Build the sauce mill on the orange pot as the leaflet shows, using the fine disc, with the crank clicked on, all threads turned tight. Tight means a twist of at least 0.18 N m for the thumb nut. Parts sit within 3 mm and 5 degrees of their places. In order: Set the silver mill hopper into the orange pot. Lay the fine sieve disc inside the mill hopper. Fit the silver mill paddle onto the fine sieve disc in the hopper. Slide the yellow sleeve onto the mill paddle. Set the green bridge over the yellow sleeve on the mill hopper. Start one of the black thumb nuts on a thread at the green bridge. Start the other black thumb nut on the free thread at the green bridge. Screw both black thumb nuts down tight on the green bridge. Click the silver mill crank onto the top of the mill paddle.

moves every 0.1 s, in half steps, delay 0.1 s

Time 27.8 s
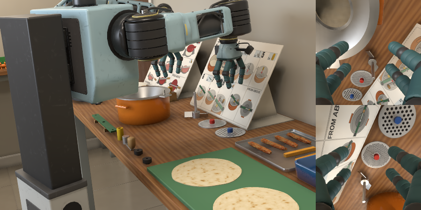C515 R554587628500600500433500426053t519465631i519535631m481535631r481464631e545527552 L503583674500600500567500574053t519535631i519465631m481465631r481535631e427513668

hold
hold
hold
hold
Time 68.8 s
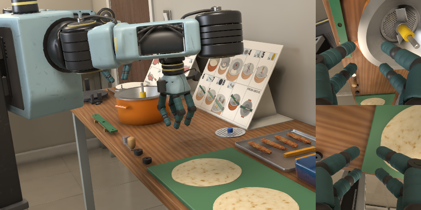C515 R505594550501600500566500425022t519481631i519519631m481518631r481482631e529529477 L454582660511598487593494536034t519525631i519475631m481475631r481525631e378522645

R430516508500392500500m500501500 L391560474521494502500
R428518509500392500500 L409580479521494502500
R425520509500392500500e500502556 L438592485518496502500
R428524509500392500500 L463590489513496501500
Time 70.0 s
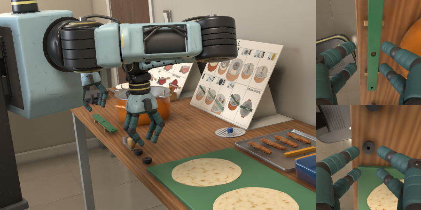C515 R483606553500600500589500546023t519481631i519519631m481519631r481481631e529534495 L433605656511599504591488539034t519525631i519475631m481475631r481525631e355531638

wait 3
R501500494
hold
R501500494
hold
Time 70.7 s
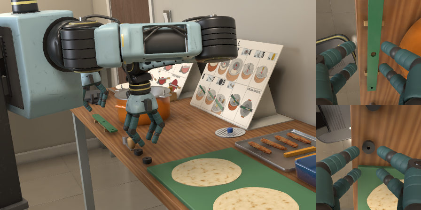C515 R483606553500600500589500546023t519481631i519519631m481519631r481481631e529534494 L433605657511599504591488539034t519525631i519475631m481475631r481525631e355531638

hold
hold
R500510497 L500510497
R499522498 L502522499
R499540498 L504534499
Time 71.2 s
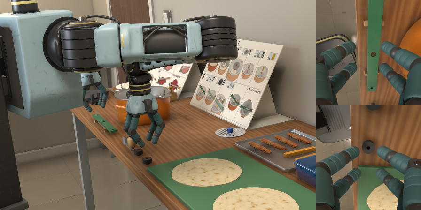C515 R483607553500600500589500546023t519481631i519519631m481519631r481481631e529534494 L434606657511599504591488539034t519525631i519475631m481475631r481525631e355531638

R500556500 L510540500
R500560500 L517540503502500499500
R500558500 L521536505
R499546498501498502500 L521534505e534498517
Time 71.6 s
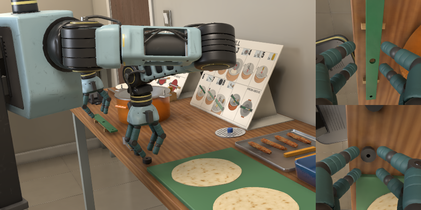C515 R483616553500600500589500546023t519481631i519519631m481519631r481481631e529538496 L435612657511599504591488539034t519525631i519475631m481475631r481525631e358531639

R499534498 L517534503e532496514
R498520497 L510532500
R500508497500500500500 L503526498
L499518498
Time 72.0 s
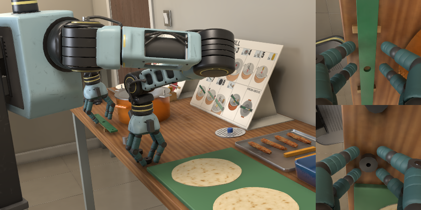C515 R483621553500600500589500546023t519481631i519519631m481519631r481481631e528541496 L438618658511599505591488539034t519525631i519475631m481475631r481525631e363531642

hold
hold
Rt500505500i500495500m500495500r500505500 Lt500495500i500504500m500506500r500494500
hold
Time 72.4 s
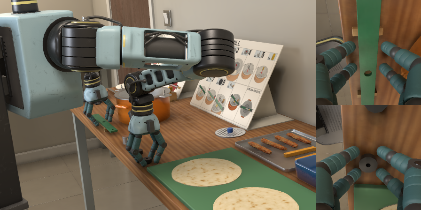C515 R483621553500600500589500546022t519481631i519519631m481519631r481481631e528541497 L438620658511599505591488539033t519524631i519475631m481475631r481525631e364531642

Rt500506500i500495500m500495500r500505500 Lt500495500i500504500m500506500r500494500
Rt500506500i500495500m500495500r500505500 Lt500495500i500504500m500506500r500494500
Rt500506500i500495500m500495500r500505500 Lt500500501i500504500m500501499r500499499
Rt500506500i500495500m500495500r500505500 Lt500499500i500499500m500502499r500498499
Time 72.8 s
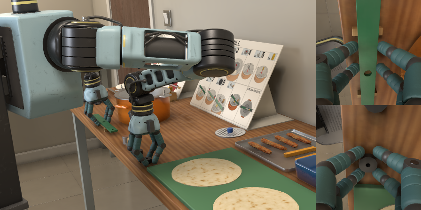C515 R483621553500600500589500546008t519488631i519513631m481513631r481487631e528541497 L438620658511599505591488539024t519519631i519479631m481480632r481519632e364531642

Rt500506500i500495500m500495500r500505500 Lt500496499i500504499m500508498r500493498
Rt500505500i500495500m500495500r500505500 L500498497t500492497i500509497m500513496r500487496
Ri500495500m500495500r500505500 Lt500491497i500513496m500516495r500485495
Rt500504498i500496498m500496498r500504498 Lt500492497
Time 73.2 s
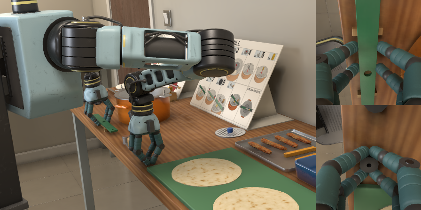C515 R483621553500600500589500546000t519494632i519508632m481508631r481493631e528541497 L438620658511599505591488539022t519518631i519480631m481480631r481518631e364531642

Rt500507497i500490496m500491496r500509496
Rt500510495i500485493m500486493r500513493
Rr500513494
hold
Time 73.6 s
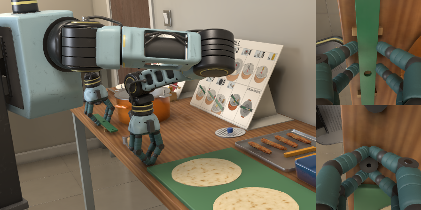C515 R483621554500600500589500546000t519496631i519506631m481504630r481496630e528541496 L438620658511599505591488539021t519518631i519480631m481480631r481518631e364531642

hold
R498490497 L499488498
R498480497 L498476497
R500458497 L491456494
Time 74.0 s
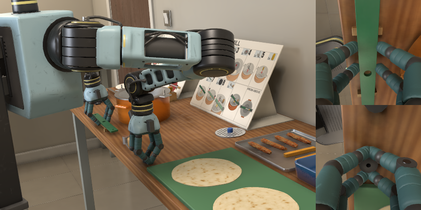C515 R483621553500600500589500546000t519498630i519504630m481503629r481497630e528541496 L438619658511599505591488539021t519517631i519480631m481481631r481518631e364531642

R500438497t499505498i500491496m500493497r500508496 L484440492
R499412496 L478426489
R499398496 L475420488
R499398496i500490495 L485418493500498500500
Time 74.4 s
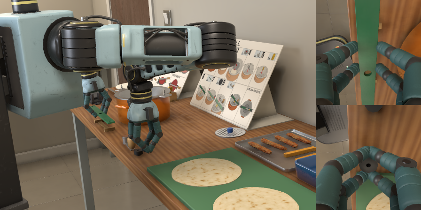C515 R483610553500600500589500546000t519498630i519505631m481503630r481497630e529537495 L436610657512599505591487539021t519517631i519480631m481481631r481518631e359531640

R500408497m500492496r500509496e503452493 L502418499500496503500e485494493
R500430497r500508496 L535422512500488503500e531478513
R500452497 L568426523500480503500
R500474497i500491495m500493496 L593430535498474501500
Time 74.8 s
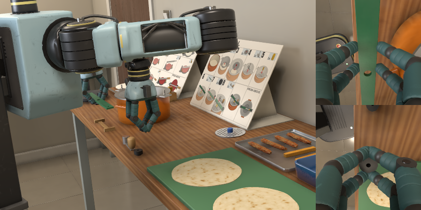C515 R483596553500600500589500546000t519498630i519504630m481503630r481497630e529529493 L437597658511599506590488542021t519517631i519480631m481481631r481518631e356530638

Rt499503498i500494497m500496498r500505498 L605432538498470501500
L611434539498466501500
Rm500495498r500506497 L613436538500466500500
Rt500504498i500493497r500507497 L610440538500466500500
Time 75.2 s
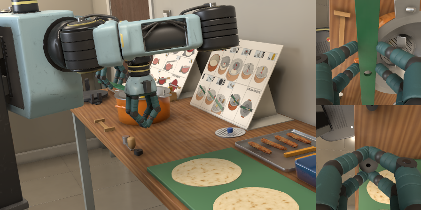C515 R484594553500600500589500546000t519498630i519504630m481503629r481497630e529527493 L454586665508599506581490557021t519517631i519480631m481481631r481518631e372523644

Rm500494497 L603448535500468500500e620472501
L584476529500472500500e601480495
L562508522502476499500
R499498498 L534528513
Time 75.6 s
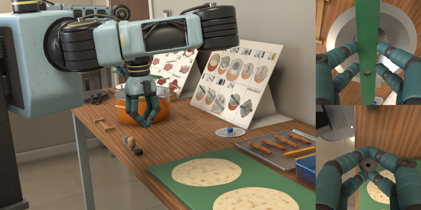C515 R484594553500600500589500546000t519498630i519504630m481503630r481497630e529527493 L470580671506600506570491571021t519517631i519480631m481481631r481518631e391519645

L513532505502492499500
L501524502
hold
hold
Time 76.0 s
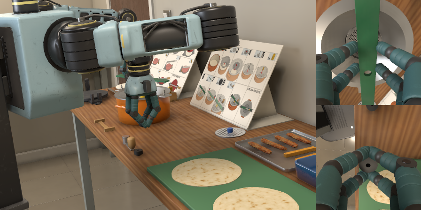C515 R483594553500600500589500546000t519498630i519504630m481503629r481496630e529528493 L473584672506600507566491574021t519517631i519480631m481481631r481518631e397520644

hold
L499498496
hold
L498500497
L499504498498502501500
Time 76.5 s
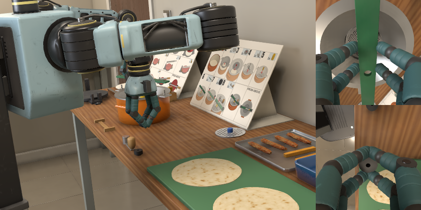C515 R484594553500600500589500546000t519498630i519504630m481503629r481496630e529528493 L473585672506600507566490574021t519517631i519480631m481481631r481518631e397520644

L497510500
L499512498496502501500
L499512498496502501500i500513495
L499512498
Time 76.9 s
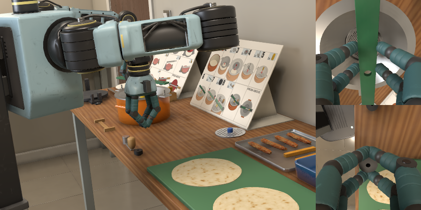C515 R484594553500600500589500546000t519498630i519505631m481503629r481496630e529528493 L473586672506600506567492574021t519517631i519480631m481481631r481518631e398521644

L499512498
L498512497
L498510497
L498508497
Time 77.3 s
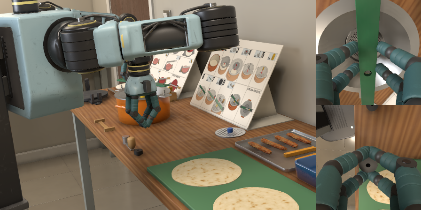C515 R483594553500600500589500546000t519498630i519505631m481503629r481496631e529528493 L473589673505600504568493573021t519518631i519480630m481481631r481518631e398522644

L498508497
L498508497
L498508497
L498510497
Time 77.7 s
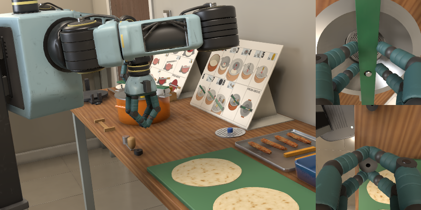C515 R483594553500600500589500546000t519498630i519505631m481503629r481496630e529528493 L473591672505600505568493573021t519518631i519480630m481481631r481518631e398523644

L499510496
L499512496
L499512496
L499512498
